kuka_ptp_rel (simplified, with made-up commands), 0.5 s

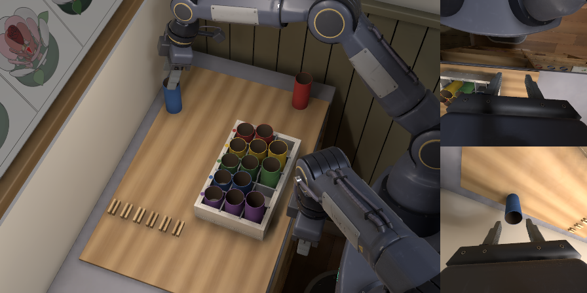R joints 2 52 -1 47 -10 67 -33, 689 -245 133, 23 15 -96, -52 85 1, 53. L joints -40 2 2 124 -16 68 50, 260 91 190, 0 0 -100, 0 100 0, 50. Torso joints 500. Base. Camera 235 605 1183, 21 -54 -82, -94 -34 -1

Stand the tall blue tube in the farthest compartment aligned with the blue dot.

R: PTP_REL {A1 0.65, A2 1.35, A3 -0.01, A4 1.03, A5 -0.01, A6 -2.45, A7 -0.21}
